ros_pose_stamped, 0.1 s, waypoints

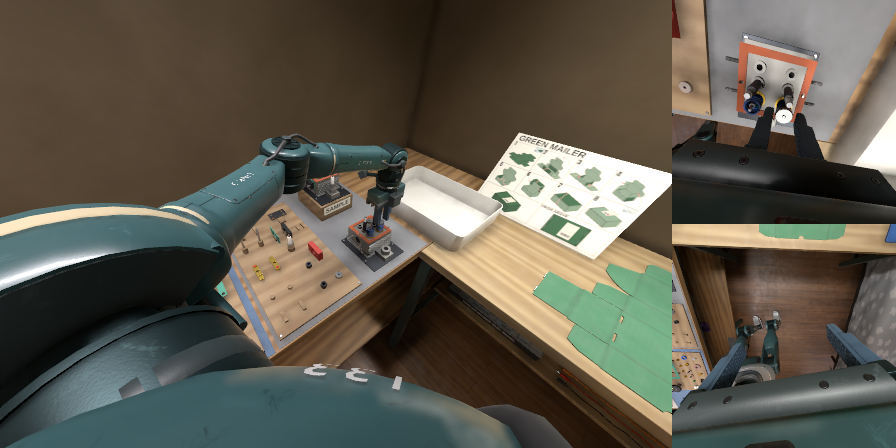R 367 -310 493, 0 0 -100, 0 -100 0, 110. L 613 272 112, 0 0 -100, 97 -26 0, 29. Base. Head 38 42. Camera 95 52 580, 58 46 -67, 62 -79 0
right_pose: {position: {x: 0.3673, y: -0.3101, z: 0.4930}, orientation: {x: 1.000, y: -0.001, z: 0.000, w: 0.000}}
right_gripper: {position: 0.1100}
left_pose: {position: {x: 0.6131, y: 0.2718, z: 0.1119}, orientation: {x: 0.794, y: 0.608, z: 0.001, w: 0.001}}
left_gripper: {position: 0.0287}
base: {forward: 0.0000, left: 0.0000, turn_left: 0.000}
head: {pan: 0.664, tilt: 0.734}

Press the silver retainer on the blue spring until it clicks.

right_pose: {position: {x: 0.3674, y: -0.3101, z: 0.4929}, orientation: {x: 1.000, y: -0.001, z: 0.000, w: 0.000}}
left_pose: {position: {x: 0.6125, y: 0.2726, z: 0.1169}, orientation: {x: 0.792, y: 0.611, z: -0.002, w: 0.002}}
head: {pan: 0.662, tilt: 0.733}
